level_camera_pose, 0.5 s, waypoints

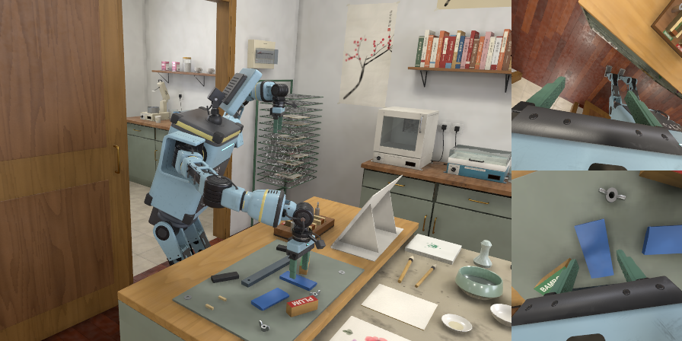R 180 689 1250, 0 100 1, -60 0 -80, 70. L 134 341 2154, 0 100 0, -25 0 -97, 110. Base. Camera 742, 1 26 97, 100 -4 0
R545672563500600501440500420070 L533585789500600500475500403110 B500500500

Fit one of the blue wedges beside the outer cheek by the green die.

R545675563500600500440500420070
